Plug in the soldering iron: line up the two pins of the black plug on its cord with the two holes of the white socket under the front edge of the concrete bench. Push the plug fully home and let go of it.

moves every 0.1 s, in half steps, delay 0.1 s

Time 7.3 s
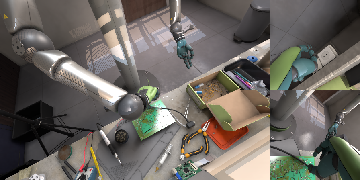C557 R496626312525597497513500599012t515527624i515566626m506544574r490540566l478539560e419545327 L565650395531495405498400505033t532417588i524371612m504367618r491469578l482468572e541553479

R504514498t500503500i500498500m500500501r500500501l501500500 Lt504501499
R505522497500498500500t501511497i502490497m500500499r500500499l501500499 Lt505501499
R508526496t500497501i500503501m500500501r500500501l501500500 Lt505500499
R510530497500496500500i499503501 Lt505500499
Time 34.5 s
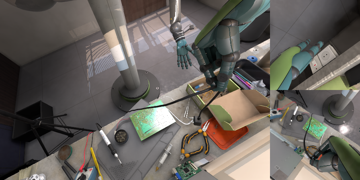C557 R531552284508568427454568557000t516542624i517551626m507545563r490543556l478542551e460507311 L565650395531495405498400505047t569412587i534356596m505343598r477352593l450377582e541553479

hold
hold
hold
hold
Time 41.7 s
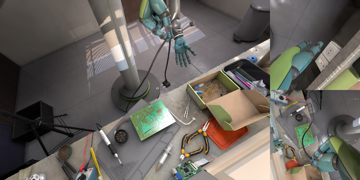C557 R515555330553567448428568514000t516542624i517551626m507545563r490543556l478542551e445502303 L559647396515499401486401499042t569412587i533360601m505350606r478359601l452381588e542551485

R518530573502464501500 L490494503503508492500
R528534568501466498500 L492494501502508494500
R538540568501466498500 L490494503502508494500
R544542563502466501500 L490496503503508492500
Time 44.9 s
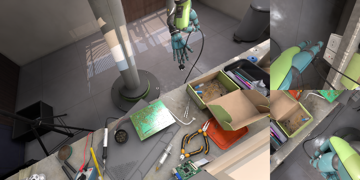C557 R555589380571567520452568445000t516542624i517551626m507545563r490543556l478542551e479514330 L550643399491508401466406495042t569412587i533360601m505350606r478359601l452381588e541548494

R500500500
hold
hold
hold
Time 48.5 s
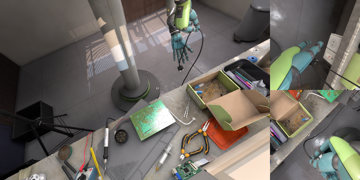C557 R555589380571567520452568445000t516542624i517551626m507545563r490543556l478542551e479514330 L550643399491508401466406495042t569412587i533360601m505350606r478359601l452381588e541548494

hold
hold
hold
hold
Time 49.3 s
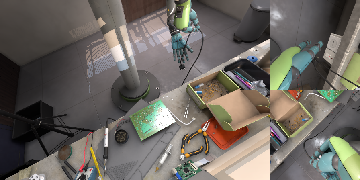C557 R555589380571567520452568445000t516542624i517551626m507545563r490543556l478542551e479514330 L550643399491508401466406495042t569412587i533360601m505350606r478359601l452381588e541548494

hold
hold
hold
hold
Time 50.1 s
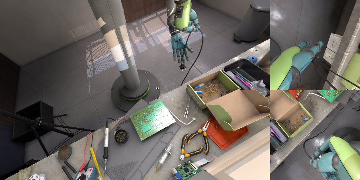C557 R555589380571567520452568445000t516542624i517551626m507545563r490543556l478542551e479514330 L550643399491508401466406495042t569412587i533360601m505350606r478359601l452381588e541548494

hold
hold
hold
hold
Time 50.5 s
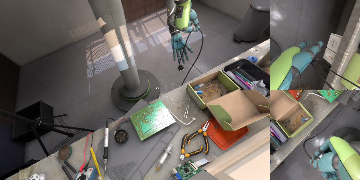C557 R555589380571567520452568445000t516542624i517551626m507545563r490543556l478542551e479514330 L550643399491508401466406495042t569412587i533360601m505350606r478359601l452381588e541548494

hold
hold
hold
hold
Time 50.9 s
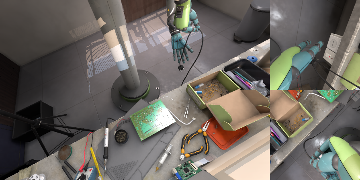C557 R555589380571567520452568445000t516542624i517551626m507545563r490543556l478542551e479514330 L550643399491508401466406495042t569412587i533360601m505350606r478359601l452381588e541548494

hold
hold
hold
hold
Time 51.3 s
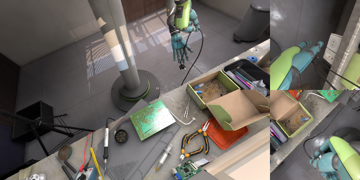C557 R555589380571567520452568445000t516542624i517551626m507545563r490543556l478542551e479514330 L550643399491508401466406495042t569412587i533360601m505350606r478359601l452381588e541548494

hold
hold
hold
hold
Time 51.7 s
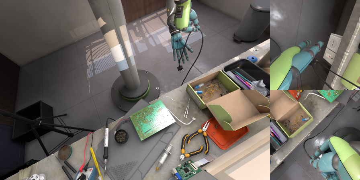C557 R555589380571567520452568445000t516542624i517551626m507545563r490543556l478542551e479514330 L550643399491508401466406495042t569412587i533360601m505350606r478359601l452381588e541548494

hold
hold
hold
hold
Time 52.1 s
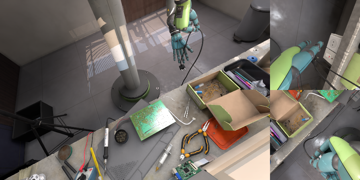C557 R555589380571567520452568445000t516542624i517551626m507545563r490543556l478542551e479514330 L550643399491508401466406495042t569412587i533360601m505350606r478359601l452381588e541548494

hold
hold
L498500499i499505504m500505505r501506506l501505505
L496500499500498500500
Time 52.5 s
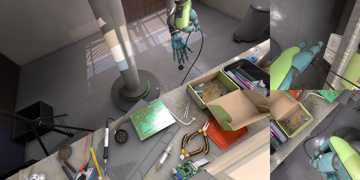C557 R555589380571567520452568445000t516542624i517551626m507545563r490543556l478542551e479514330 L550643399491508401466406495042t569412587i533361601m505350606r478359602l452382588e541548494

L494500498502496501500i499505505m500505505r501506506
L492500497502494501500i499507506m500505504r501506504l501504503
L491500495500492500500i499507506m500505504r501505504l501504503
L490500497499492502500i499506504m500505503r501506504l501505504
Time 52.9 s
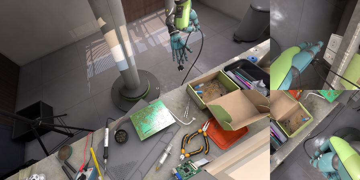C557 R555589380571567521452568445000t516542624i517551626m507545563r490543556l478542551e479514330 L549643398494509401466406494035t569412587i532367607m505356612r479367609l453387594e537549495

L490500497500492503500i499509506m500507505r501511507l502507505
L490500497502492501500i499510506m500509506r501510506l502508505
L488500498502492501500i499511506m500512507r501511506l502508504
L490500497500492503500i499510504m500512506r501511505l502509504
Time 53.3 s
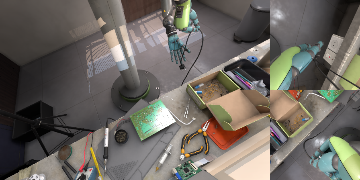C557 R555589380571567521452568445000t516542624i517551626m507545563r490543556l478542551e479514330 L546643398500509400468406491024t569412587i531380615m505366619r480379617l456396600e529552497

L491500495500492503500i499510504m500512506r501511504l502509504
L490502497502492501500i498511503m500513505r501511503l503510504
L491502498500492500500i498511503m500513504r501511503l503510503
L491500498500492500500i498511502m500512503r502512503l503509502
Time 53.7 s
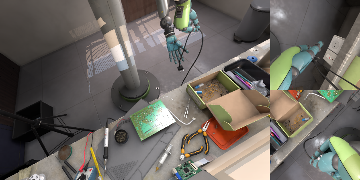C557 R555589380571567521452568445000t516542624i517551626m507545563r490543556l478542551e479514330 L544643397506510401470405489009t569412587i529393620m505383627r482393622l459408605e519554497

L496500499i498512502m500513503r502512502l502509501
L494500501500498503500i499512502m500514502r502512501l502509501
Li499512501m500513502r501511500l503510501
L498500499500498500500i499512500m500513501r501512500l503510500
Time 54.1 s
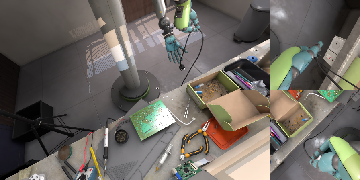C557 R555589380571567521452568445000t516542624i517551626m507545563r490543556l478542551e479514330 L543643397509510401471405488000t569412587i527408623m505400630r484408624l462420607e512556497

Li498511499m500513500r501512500l503509500
Li498511499m500512499r501512499l502509499
Li498511498m500512498r501512498l502509498
Li499511498m500512498r501511498l502509498
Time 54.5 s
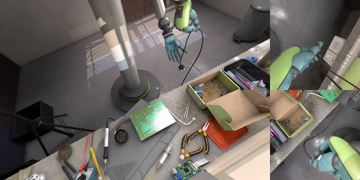C557 R555589380571567520452568445000t516542624i517551626m507545563r490543556l478542551e479514330 L543643396510510401471405488000t569412587i525421622m505414630r485422624l465430607e510556497

Li499510497m500512497r502511497l503509498
Li499510497m500512497r502511496l503509497
Li499509496m500512496r501510496l502508497
Li500501500m500502500r500501500l500501500
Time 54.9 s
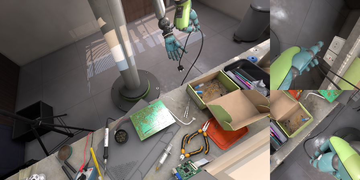C557 R555589380571567520452568445000t516542624i517551626m507545563r490543556l478542551e479514330 L543643396510510401471405488000t569412587i523436618m505431626r487438619l469444603e510556497

Li500503499m500504499r500503499l501502499
Lt499500500i499505498m500506498r501505498l501503499
Lt499499500i499507497m500508497r501507497
Ll501503499
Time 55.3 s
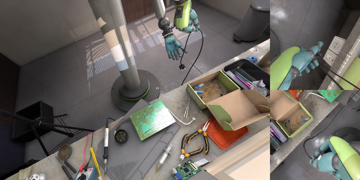C557 R555589380571567520452568445000t516542624i517551626m507545563r490543556l478542551e479514330 L543643396510510401471405488000t568412587i523441616m505438624r488443617l470447602e510556497

Lt499499499i500501500m500503498
Li500499500m500501499r500499500l500501499
Li500498501m500499500
Lt498499500m500498501r500498501
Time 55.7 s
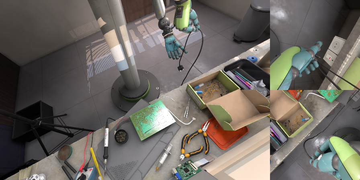C557 R555589380571567520452568445000t516542624i517551626m507545563r490543556l478542551e479514330 L543643396510510401471405488000t567411586i522443615m505442622r488445616l471449601e510556497

Lt497498499i500498501m500498501l500499500
hold
Lm500499500r499499500
Lt499499500l499500500
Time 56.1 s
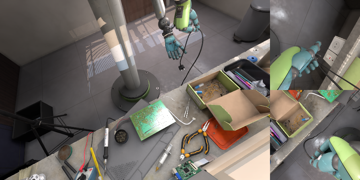C557 R555589380571567520452568445000t516542624i517551626m507545563r490543556l478542551e479514330 L543643396510510401471405488000t564409585i522441616m505440623r488444617l471449600e510556497

Lt499500500m500499500l499500500
Lt501501500
hold
Lt502502501
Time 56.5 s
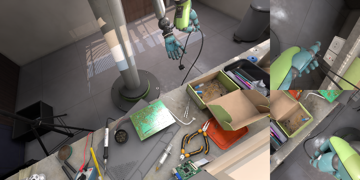C557 R555589380571567520452568445000t516542624i517551626m507545563r490543556l478542551e479514330 L543643396510510401471405488000t564409585i522441616m505439623r487443617l470448601e510556497

Lt502501501
Lt502501501
hold
hold
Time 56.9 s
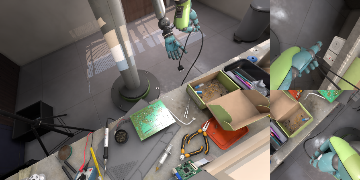C557 R555589380571567520452568445000t516542624i517551626m507545563r490543556l478542551e479514330 L543643396510510401471405488000t567410586i522441616m505439623r487443617l470448601e510556497

Li501491503m500491504r499491504l498493503
Lt501501500i504468507m500458507r496465508l492468506
Lt502502500i508441498m500427494r493435497l485445496
Li508442489m500437488r493435485l487452491
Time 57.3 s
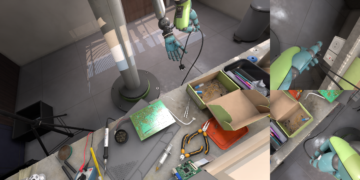C557 R555589380571567520452568445000t516542624i517551626m507545563r490543556l478542551e479514330 L543643396510510401471405488000t567411586i525420623m505413631r485421625l464429607e510556497

Li506462486m500464485l492470487
Lt501500500i503479487m500483488r498481488l497487491
hold
hold
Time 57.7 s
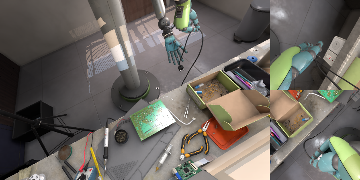C557 R555589380571567520452568445000t516542624i517551626m507545563r490543556l478542551e479514330 L543643396510510401471405488034t569412586i532368607m505359614r479365607l453387593e510556497

Li500499499
hold
hold
hold
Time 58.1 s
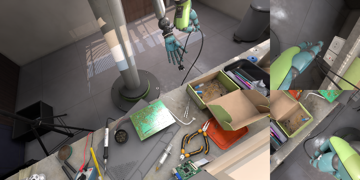C557 R555589380571567520452568445000t516542624i517551626m507545563r490543556l478542551e479514330 L543643396510510401471405488036t569412586i533365605m505356611r478363606l453385592e510556497

Lt507512504m499491491
Lt501520512
Lt506529515
Lt514553514
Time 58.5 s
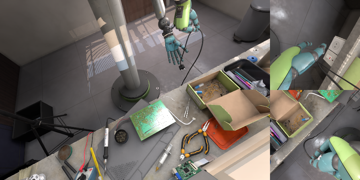C557 R555589380571567520452568445000t516542624i517551626m507545563r490543556l478542551e479514330 L543643396510510401471405488054t572426594i533365605m505348603r478363606l453385592e510556497

Lt514559508
Lt506555503
Lt492548501
Lt485537501
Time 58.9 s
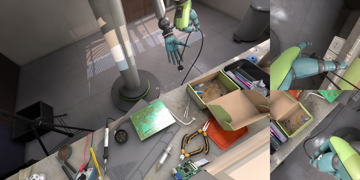C557 R555589380571567520452568445000t516542624i517551626m507545563r490543556l478542551e479514330 L543643396510510401471405488096t585490606i533365605m504347602r478363606l453385592e510556497

Lt481524504
Lt475513508
Lt474505508
hold
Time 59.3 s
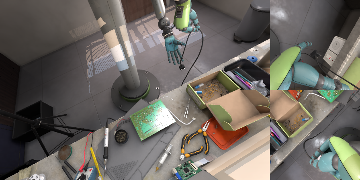C557 R555589380571567520452568445000t516542624i517551626m507545563r490543556l478542551e479514330 L543643396510510401471405488096t559520613i533365605m504347602r478363606l453385592e510556497

hold
hold
hold
hold
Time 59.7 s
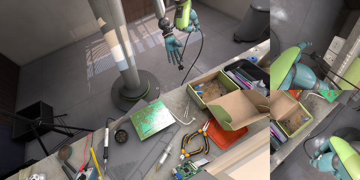C557 R555589380571567520452568445000t516542624i517551626m507545563r490543556l478542551e479514330 L543643396510510401471405488096t546522616i533365605m504347602r478363606l453385592e510556497

hold
hold
hold
hold
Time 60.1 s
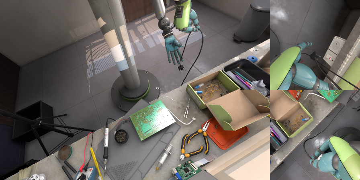C557 R555589380571567520452568445000t516542624i517551626m507545563r490543556l478542551e479514330 L543643396510510401471405488096t545522616i533365605m504347602r478363606l453385592e510556497

hold
hold
hold
hold
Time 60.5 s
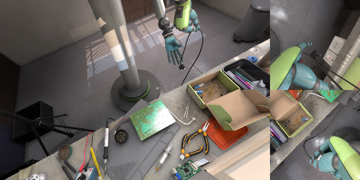C557 R555589380571567520452568445000t516542624i517551626m507545563r490543556l478542551e479514330 L543643396510510401471405488096t545522616i533365605m504347602r478363606l453385592e510556497

hold
hold
hold
hold
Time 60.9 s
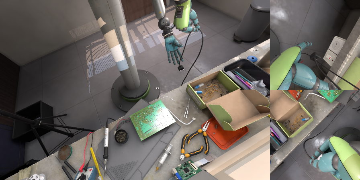C557 R555589380571567520452568445000t516542624i517551626m507545563r490543556l478542551e479514330 L543643396510510401471405488096t545522616i533365605m504347602r478363606l453385592e510556497

Lt506499500
Lt519497495
Lt521497493
Lt525497489
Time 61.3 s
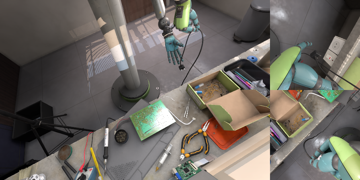C557 R555589380571567520452568445000t516542624i517551626m507545563r490543556l478542551e479514330 L543643396510510401471405488096t558520613i533365605m504347602r478363606l453385592e510556497

Lt524496486
Lt519496489
hold
hold
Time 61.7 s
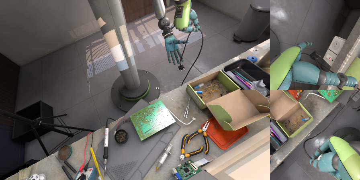C557 R555589380571567520452568445000t516542624i517551626m507545563r490543556l478542551e479514330 L543643396510510401471405488096t583516600i533365605m504347602r478363606l453385592e510556497

Lt501500499
hold
hold
hold
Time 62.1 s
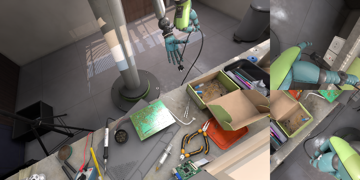C557 R555589380571567520452568445000t516542624i517551626m507545563r490543556l478542551e479514330 L543643396510510401471405488096t587514597i533365605m504347602r478363606l453385592e510556497

L501500496
L500498490497500500500
L500498484494498501500
L503496480494496501500
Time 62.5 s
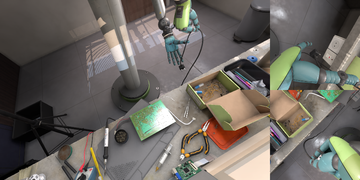C557 R555589380571567520452568445000t516542624i517551626m507545563r490543556l478542551e479514330 L543643395510509401471405489096t587514597i533365605m504347602r478363606l453385592e511556496

L500496477493496502500
L500496477
L505498478497498500500
L499500476
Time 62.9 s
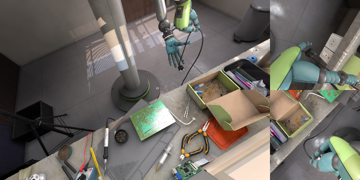C557 R555589380571567520452568445000t516542624i517551626m507545563r490543556l478542551e479514330 L544642390512505401472404492096t587514597i533365605m504347602r478363606l453385592e516557493

L503502480
L502502484499500502500
L503500487
L502500491
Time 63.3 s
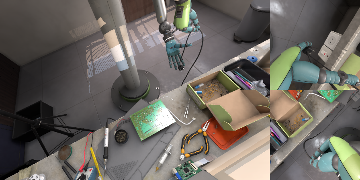C557 R555589380571567520452568445000t516542624i517551626m507545563r490543556l478542551e479514330 L544642386513504401473404493096t587514597i533365605m504347602r478363606l453385592e515558490

hold
hold
hold
hold
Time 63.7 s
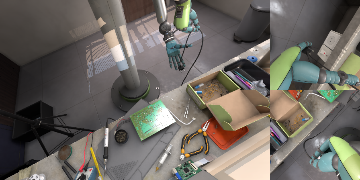C557 R555589380571567520452568445000t516542624i517551626m507545563r490543556l478542551e479514330 L544642385513504401473404493096t587514597i533365605m504347602r478363606l453385592e515559489

hold
hold
hold
Li491507507r506505504
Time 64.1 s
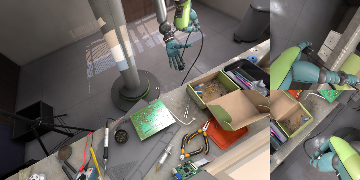C557 R555589380571567520452568445000t516542624i517551626m507545563r490543556l478542551e479514330 L544642385513504401473404493096t587514597i533365605m504347602r478363606l453385592e515559489

Li491508508r507514509
Li492509508r506514509
Li493511507r507517509
Li491512507r509520508
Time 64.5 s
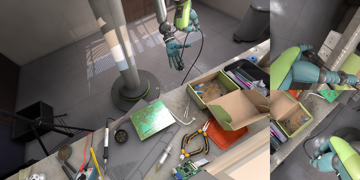C557 R555589380571567520452568445000t516542624i517551626m507545563r490543556l478542551e479514330 L544642385513504401473404493096t587514597i527374614m504347602r482376614l453385592e515559489

Li488512506r512519506
Li486511505r514512503
Li484511504r514497498
Li484506501r515483492
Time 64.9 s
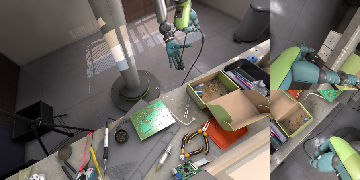C557 R555589380571567521452568445000t516542624i517551626m507545563r490543556l478542551e479514330 L544642385513504401473404493096t587515597i526385620m504347602r484394622l453385592e515559489

Li484499498r515475486
Li485487491r515477483
Li487485491r515488490
Lr513502500
